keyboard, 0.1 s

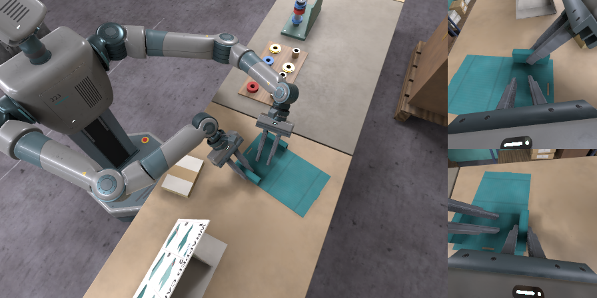R 44 950 401, 53 79 -32, -63 11 -77, 24. L 110 956 457, -28 72 -63, -91 0 40, 32. Base. Camera 1855, -4 88 47, 100 4 0

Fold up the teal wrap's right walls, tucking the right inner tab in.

R> f4 x2 L> r6
